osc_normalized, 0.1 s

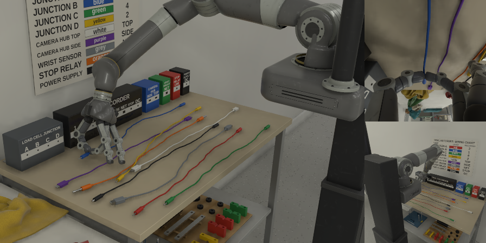R 650 340 35, -7 42 -90, -100 -6 5, 0, tips 0 -14 158, 30 108 169, 0 9 161, -30 108 169. Base. Camera -388 1323 761, 52 -76 -40, -82 -58 3

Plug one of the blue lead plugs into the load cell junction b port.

[0.001, 0.007, 0.037, 0.000, 0.000, -0.028, 1.00, 0.000, 0.008, -0.010, 0.000, -0.007, -0.001, 0.000, -0.015, -0.008, 0.000, -0.002, 0.007, 0.000, 0.000, 0.000]
